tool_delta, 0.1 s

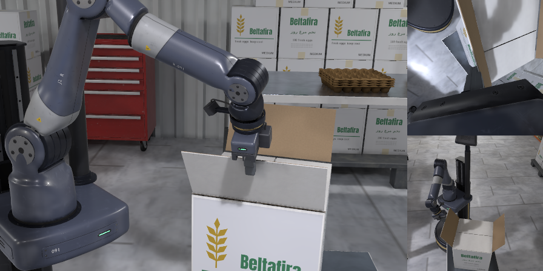R 104 378 946, 11 92 38, 26 -39 88, 0. Camera 1402, 0 31 95, 100 -1 0

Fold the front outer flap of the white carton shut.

R499550502509500500500
